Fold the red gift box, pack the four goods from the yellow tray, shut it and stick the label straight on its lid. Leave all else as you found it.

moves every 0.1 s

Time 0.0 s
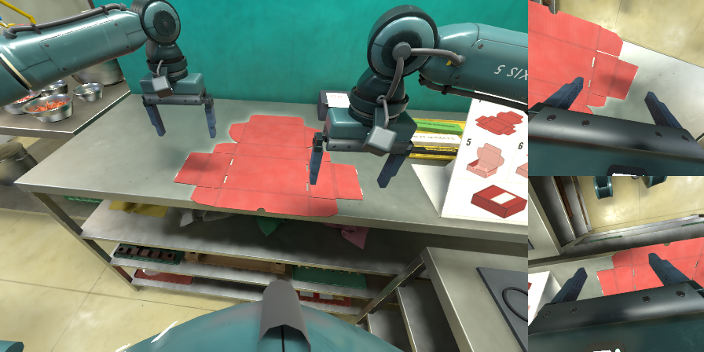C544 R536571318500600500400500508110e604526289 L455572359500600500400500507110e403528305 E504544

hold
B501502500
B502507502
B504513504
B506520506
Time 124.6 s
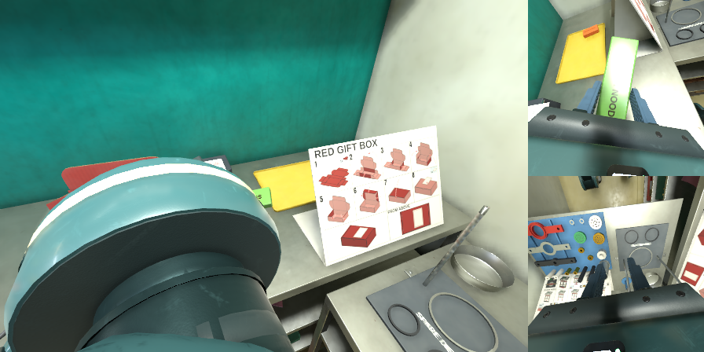C536 R585570259508600504456500590040e597509185 L479594349572560535509541409051e420593267 E563535

L463510458496506504500e515500461
L462510459495506504500e512495463
L459511465494503505500e512497472
L455512472493499505500e509495477
L452511484491493505500e500490485
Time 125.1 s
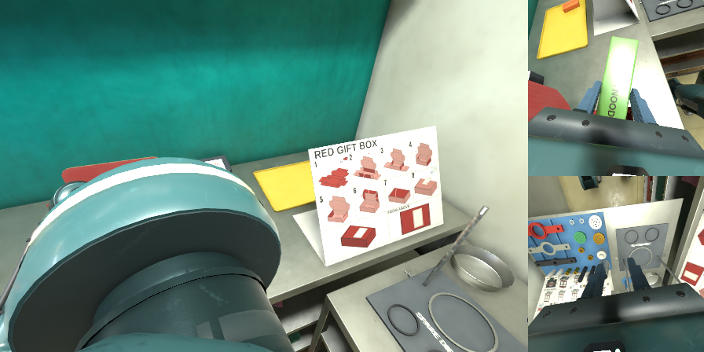C536 R585570259508600504456500590040e597509185 L456600332567569527504533406051e426592249 E563535

L451510496490488506500
L451510503490486506500
L453510506491485505500
L454509508491484505500e489491506
L458508508491485506500e493502513
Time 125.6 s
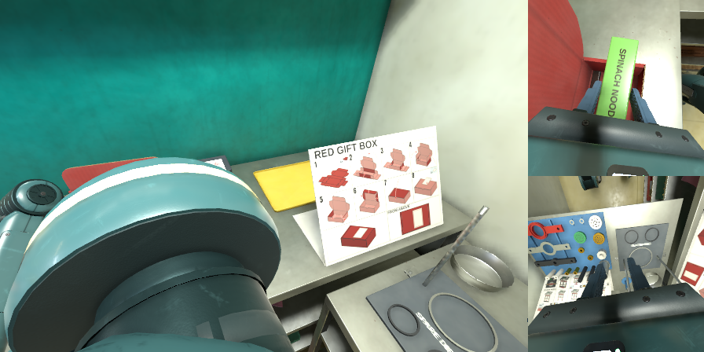C536 R585570259508600504456500590040e598509185 L431605334551581530527518405051e421585248 E563535

L473505505494491504500e498506511
hold
L499500500500499500500
hold
hold
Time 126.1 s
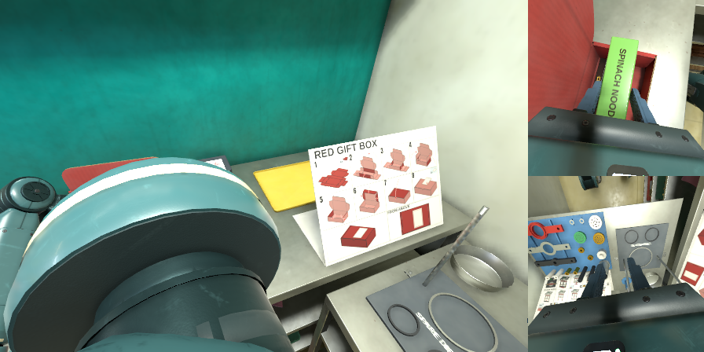C536 R585570259508600504456500590040e597509185 L426606335547583530532516407051e420587251 E563535

L495510495500502500500
L489521492500504500500
L491526494
L497524498
L500521500
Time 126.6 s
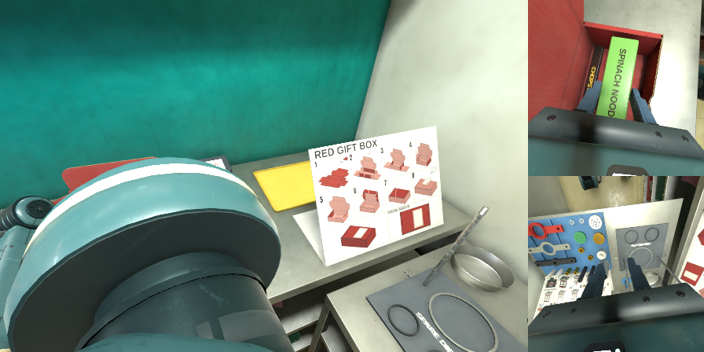C536 R585570259508600504456500590040e598509185 L423616333548583528529516405051e423589250 E563535

L500518500
L500514499
L500510500
L500505500500501500500
hold
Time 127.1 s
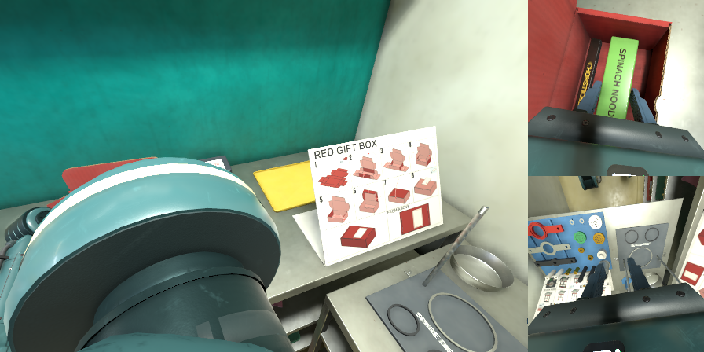C536 R585570260508600504456500590040e597509185 L423622333549583528529516405051e425591249 E563535

hold
L500502500500500500510
L500501500500500500507
L500500500
L500497500
L500494500
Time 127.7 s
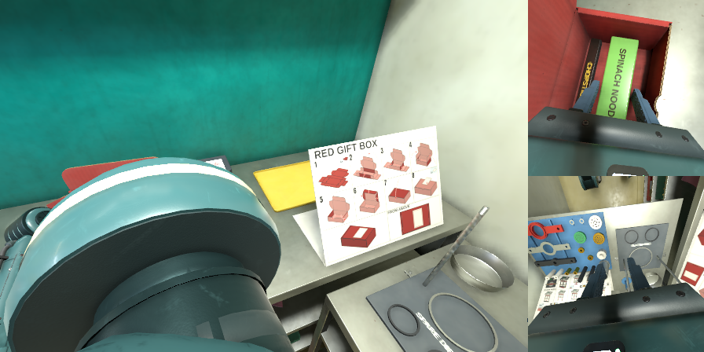C536 R585570259508600504456500590040e597509185 L423621333549583528529516405058e425591249 E563535

L500491500
L500479499
L503466499500501500540
L515460499500503496540e490492505
L530461501499505492540
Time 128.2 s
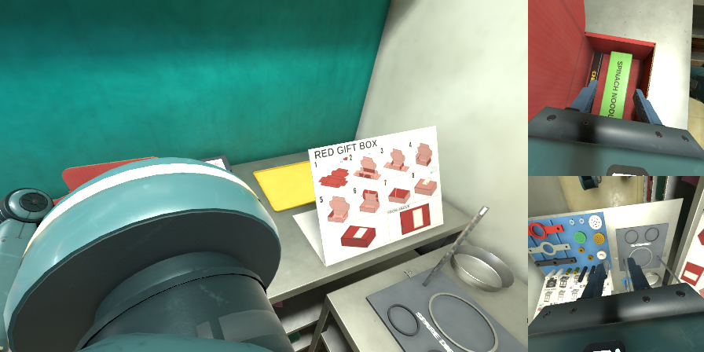C536 R585570260508600504456500590040e597509185 L425611333549583528528516405064e421587250 E563535

L541466503499506489540
L546470504500507488500
L549472505500508487500
L549472505499508487500
L549472506499508486500e497508523
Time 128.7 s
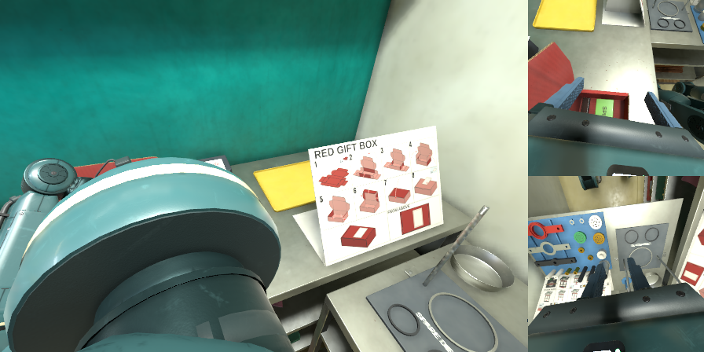C536 R585570260508600504456500590040e597509185 L450592335569570518517509402108e418588257 E563535

L548473505500508486500e499510525
L549472505500508487500e499510527
L549472505500508487500
L549473507500507487500
L547477510500505488500
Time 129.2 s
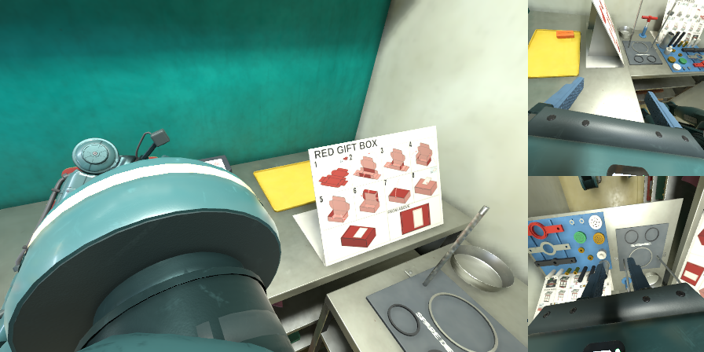C536 R585570260508600504456500590040e597509185 L476578337586551507505505400108e418592272 E563535

L546486520501501492500
L542498531502497496500e506507536
L537509539503493500500e507506534
L531515543504490503500e506503531
L528518545504488505500
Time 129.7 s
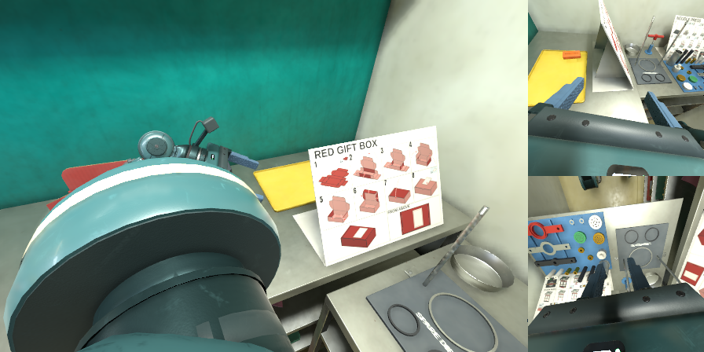C536 R585570259508600504456500590040e597509185 L498577353588546513511508401108e420595291 E563535

L528519546504487506500
L528520547504487505500
L528520546504488505500
L528519546504488505500
L528519546504488506500
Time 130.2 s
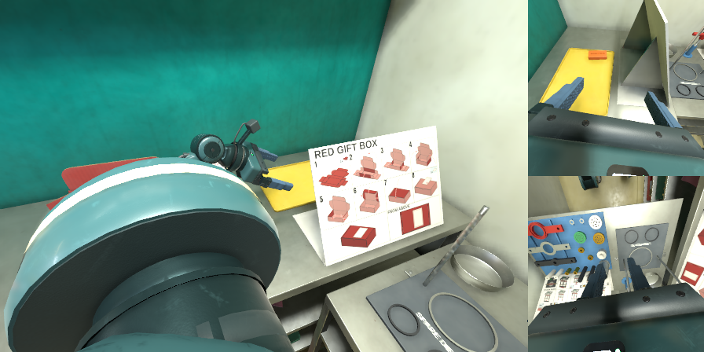C536 R585570259508600504456500590040e597509185 L514587376579552534530516406108e425593309 E563535

L529520545503488506500
L531520543502489505500e528502535
L534520540499492504500e543512532
L538520535496494504500e555518527
L541521532494495504500e563517523
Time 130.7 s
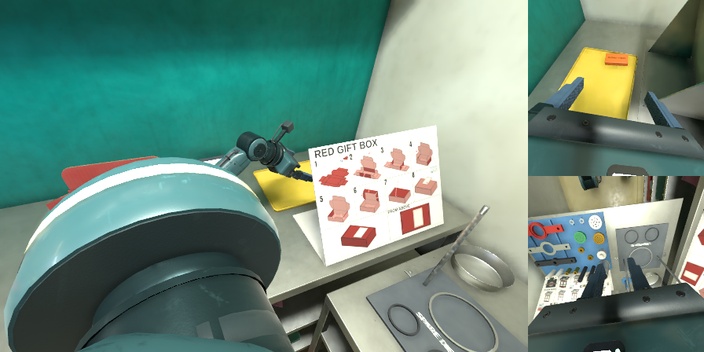C536 R585570259508600504456500590040e597509185 L532597397568558545543519412108e444596327 E563535

L543521530492496504500e569514519
L545521528491498504500e567506518
L546521527491498503500
L545522527491498503500
L543521527492498503500
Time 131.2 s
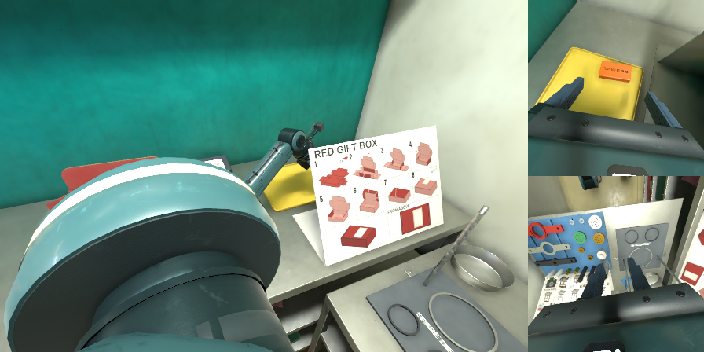C536 R585570259508600504456500590040e597509185 L553606411563567540546509412108e476596337 E563535

L543520526492498503500
L540519524492498503500
L528513516495498502500
L512507506
L502503500500500501500
